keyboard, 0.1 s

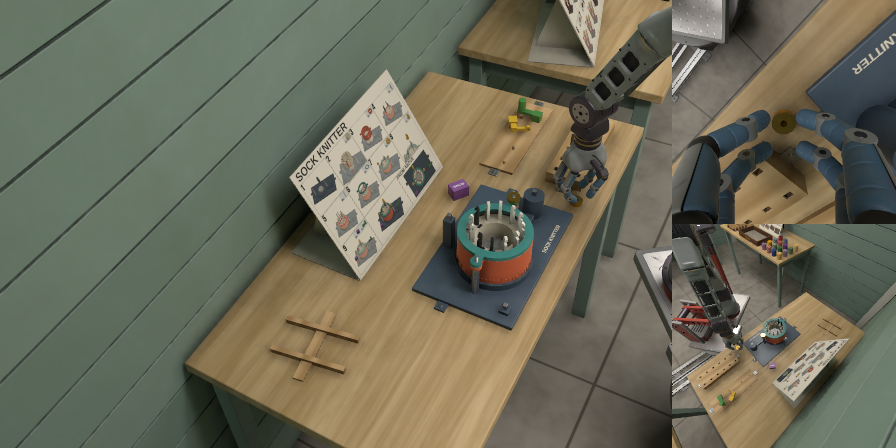R 440 1290 1280, 0 100 0, -96 0 -28, 24, tips 18 -20 146, 18 20 147, -18 20 146, -18 -20 146. Camera 1335, -7 72 69, 99 10 0

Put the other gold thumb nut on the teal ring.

> f7 x1
